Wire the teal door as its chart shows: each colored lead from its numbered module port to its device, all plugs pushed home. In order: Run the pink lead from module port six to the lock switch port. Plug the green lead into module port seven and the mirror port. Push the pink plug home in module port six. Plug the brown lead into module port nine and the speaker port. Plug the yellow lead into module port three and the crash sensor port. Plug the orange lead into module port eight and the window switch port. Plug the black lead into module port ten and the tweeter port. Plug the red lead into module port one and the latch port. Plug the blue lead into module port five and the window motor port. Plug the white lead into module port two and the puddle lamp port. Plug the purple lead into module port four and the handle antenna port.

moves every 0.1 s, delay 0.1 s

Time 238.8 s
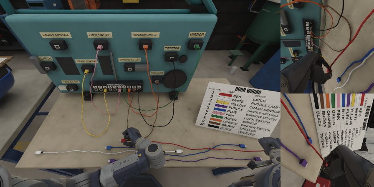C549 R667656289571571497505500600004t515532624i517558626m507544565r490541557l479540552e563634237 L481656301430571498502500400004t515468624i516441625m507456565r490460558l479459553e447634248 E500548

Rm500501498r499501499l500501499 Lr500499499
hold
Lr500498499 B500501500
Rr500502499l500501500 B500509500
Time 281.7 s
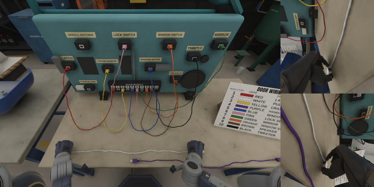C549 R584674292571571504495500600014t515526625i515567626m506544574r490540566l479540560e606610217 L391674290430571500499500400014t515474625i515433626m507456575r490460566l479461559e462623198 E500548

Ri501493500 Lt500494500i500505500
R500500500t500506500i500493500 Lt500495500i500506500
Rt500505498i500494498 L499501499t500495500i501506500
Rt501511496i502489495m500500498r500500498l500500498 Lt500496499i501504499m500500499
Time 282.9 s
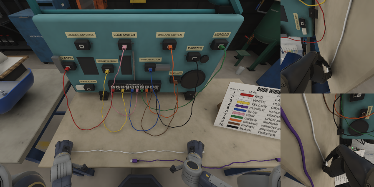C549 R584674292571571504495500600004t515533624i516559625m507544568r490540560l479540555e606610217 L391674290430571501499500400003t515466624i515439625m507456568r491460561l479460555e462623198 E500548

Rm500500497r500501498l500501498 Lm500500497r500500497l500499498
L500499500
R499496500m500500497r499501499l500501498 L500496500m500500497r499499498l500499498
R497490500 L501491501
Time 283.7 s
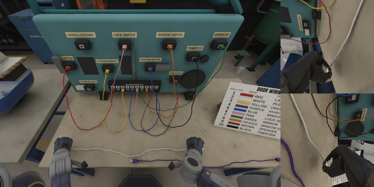C549 R578663295571571504495500600005t515533624i516559625m507545563r490542556l478542551e604612219 L392665294430571501499500400003t515466624i515439625m507455563r490458556l478458551e462624200 E500548

R464467515500493499500 L506477518r500498499e494509513
R459471513500489499500 L505479517
R456475511500486500500e482518521 L506482516
R454478510500484500500e481516520 L507483515
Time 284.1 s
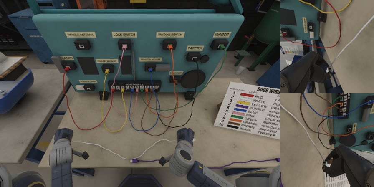C549 R561650301569571514480500598005t515533624i516559625m507545563r490542556l478542551e597621226 L395656302430571500499500400003t515466624i515439625m507455563r490457556l478458551e460627205 E500548

R452481510500483500500e477516518 L507484514
R451482509501483500500e474516516 L507485513
R450484508501483500500 L507487513500502500500
R450486508500483500500 L507487512500504500500
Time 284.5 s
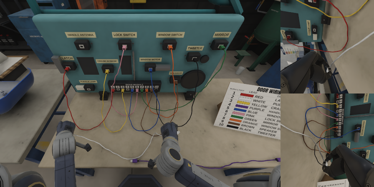C549 R540642306564570532456500590005t515533624i516559625m507545563r490542556l478542551e585628233 L398650308430571501498500400003t515466624i515439625m507455563r490457556l478458551e457630211 E500548

R451488508500482500500 L508488512500508500500
R453489507500482500500 L508489511500512500500
R455490507500483501500 L507490510500515500500
R457491507500484501500 L507490510500517500500
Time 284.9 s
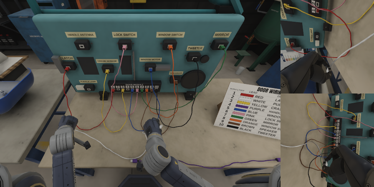C549 R519637310554570547434501575005t515533624i516559625m507545563r490542556l478542551e570633235 L402645314431571512482499402003t515466624i515439625m507455563r490457556l478458551e456631214 E500548

R460492507500484500500 L507491510501518500500
R464493507501484500500 L507492510501519500500
R467495508501484501500 L506492510500519500500
R469496509500484501500 L506493510500519500500
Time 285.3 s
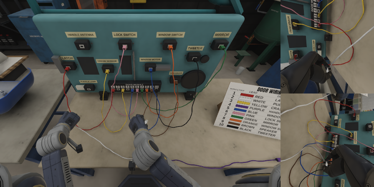C549 R502634314541570558418501557005t515533624i516559625m507545563r490542556l478542551e559635235 L405642319437571531455500411003t515466624i515439625m507455563r490457556l478458551e455632218 E500548

R472496509500483501500 L506494510500519500500
R474496509500483501500 L506495511500519500500
R478498511500484500500 L506495511500519500500
R481498512500484500500 L505495511500519500500
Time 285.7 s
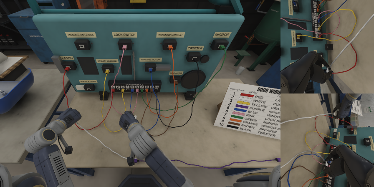C549 R489633319526571566407501535005t515533624i516559625m507545563r490542556l478542551e551635236 L408640325448571548432500427003t515466624i515439625m507455563r490457556l478458551e454634228 E500548

R484499512500484500500 L504496511500519500500
R487499514500484501500e482498502 L504497512500519500500
R489500516500485501500 L503498513500519500500
R491500516500486500500 L503498513500519499500
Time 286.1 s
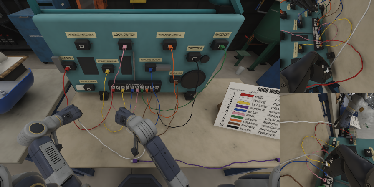C549 R482633326509571570401500513005t515533624i516559625m507545563r490542556l478542551e542634237 L410638331464571561414500450003t515466624i515439625m507455563r490457556l478458551e451635242 E500548

R494500519500489500500 L503499513500518499500
R495501521500492501500 L502499514500518500500
R497502522501495501500 L501500515500519500500
R498502524501498500500 L501500516500519500500
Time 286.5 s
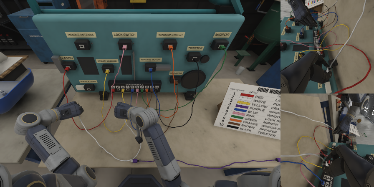C549 R479634335500571571400500500005t515533624i516559625m507545563r490542556l478542551e534632242 L411639338483571569403500476003t515466624i515439625m507455563r490457556l478458551e445632256 E500548

R498503528 L501501518499517500500
R498503531 L500502520499514500500
R499504534e478488521 L500504526500510501500
R498504537e478486524 L500505530500506501500t502484495i503518493
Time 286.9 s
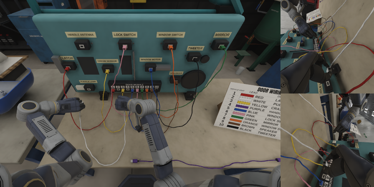C549 R478636349500571571400501500005t515533624i516559625m507545563r490542556l478542551e526628249 L412640348498571570400500497003t515466624i515439625m507455563r490457556l478458551e438627268 E500548

R495505536e481485526 L499505532
R491506533e484485525 L498505531
R486506526 L499505527
R482506519 L498504522
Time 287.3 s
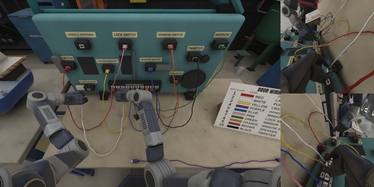C549 R474638364500571570400500500005t515533624i516559625m507545563r490542556l478542551e518622259 L411643361500571570400500500004t515466624i516440625m507455563r490457556l478458551e435622276 E500548

R479507513 L497503517
R479507510 L497502514
R483508508 L498502513
R487509507i503482493r500501500 L499502511
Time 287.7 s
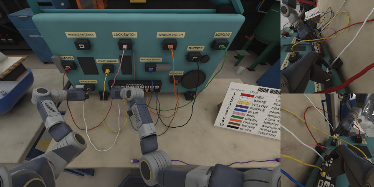C549 R465642369500571571400501500005t515533624i516559625m507545563r490542556l478542551e515617264 L409645368500571570400500499004t515466624i516440625m507455563r490457556l478458551e432618280 E500548

R491507505 L499501507
R495504503 L500500504
R498501500 L500499501
hold
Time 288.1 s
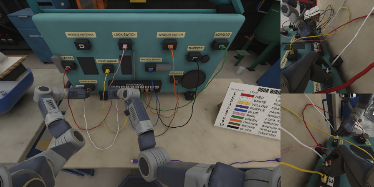C549 R462645371500571571400500500005t515533624i516559625m507545563r490543556l478542551e514616266 L409645371499571570400500499004t515466624i516440625m507455563r490457556l478458551e431617282 E500548

hold
R501499499
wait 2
R502499499 L502499499
R502499498 L502498498
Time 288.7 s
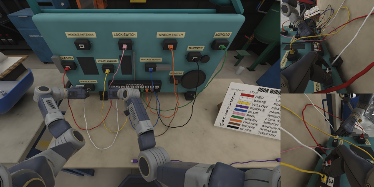C549 R462645371500571571400500500005t515533624i516559625m507545563r490543556l478542551e514616266 L409645371499571570400500499004t515466624i516440625m507455563r490457556l478458551e431617282 E500548

R502499498
hold
hold
hold
R501499504500498500500 L501499502500504500500
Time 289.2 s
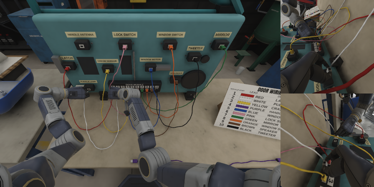C549 R462645371500571571400500500005t515533624i516559625m507545563r490543556l478542551e514616266 L409645371499571570400500499004t515466624i516440625m507455563r490457556l478458551e431617282 E500548

R501499508500497500500 L501498506500508500500
R501499510 L500498508
R501499509 L500499508
R501498508 L501499508
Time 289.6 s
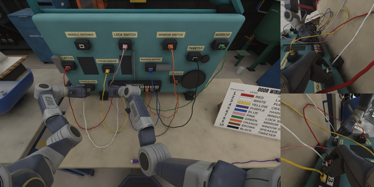C549 R462644375498571571400500497005t515533624i516559625m507545563r490543556l478542551e514614270 L409645374505571570400500506004t515466624i516440625m507455563r490457556l478458551e428613285 E500548

R502499507 L502498508
R501499507 L502498507
R501499506 L501499507
R501499504
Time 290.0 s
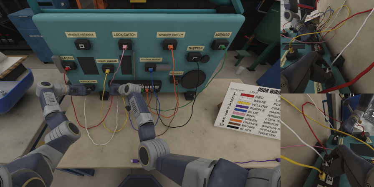C549 R462645378498571570400500497005t516533624i516559625m507545563r490543556l478542551e514612274 L409645378505571570400500506004t516467624i516440625m507455563r490457556l478458551e427610288 E500548

hold
hold
R502499503
hold
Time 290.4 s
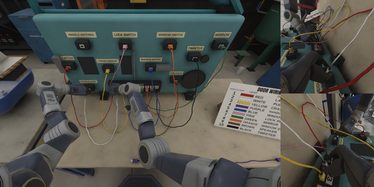C549 R462644379498571570400500497005t516533624i516559625m507545563r490543556l478542551e514611274 L409645378504571570400500506004t516467624i516440625m507455563r490457556l478458551e426610288 E500548

R502499503500500500500t501523492i504478491 L502498502500500501500t501478492i504521492
R502499503498498499500t503530487i506471486 L502497504498500502500t502470487i505528487
R503498504497497499500 L502497505497500502500i505529486
R504498506 L502498506
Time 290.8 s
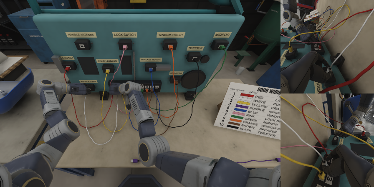C549 R462644379497573568400501494004t517534624i516559625m507545563r490543556l478542551e514610276 L409645379503573568400498506003t517466624i517441625m507455563r490457556l478458551e426609289 E500548

R504499508t502530487i506470485 L502499507t502470487
R504499509500500500500 L501499509
R504500510 L501500510
R504500511 L501499510
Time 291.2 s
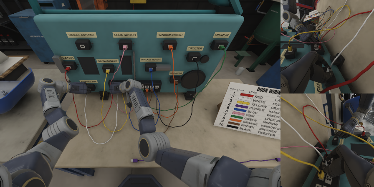C549 R462644381496574567400502493004t518534624i516559625m507545563r490543556l478542551e514608280 L409645381503574567400498507003t518466624i516440625m507455563r490457556l478458551e425607292 E500548

L500499510
R504500509501501499500 L500500507500499502500
R504500507501501498500 L500499506501499503500
R504500507501501500500 L501500506501500501500
